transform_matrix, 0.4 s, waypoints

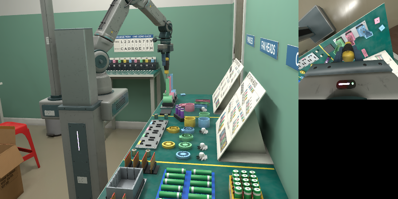R 493 -290 1061, 0 1 -100, 90 -43 0, 31. Base. Camera -1285 -549 1285, 95 20 -24, 20 -98 -4
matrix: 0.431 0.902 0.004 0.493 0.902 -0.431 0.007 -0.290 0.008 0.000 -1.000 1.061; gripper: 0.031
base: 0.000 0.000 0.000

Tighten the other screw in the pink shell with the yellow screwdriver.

matrix: -0.494 0.869 -0.005 0.489 0.869 0.494 0.006 -0.290 0.007 -0.001 -1.000 1.061; gripper: 0.000
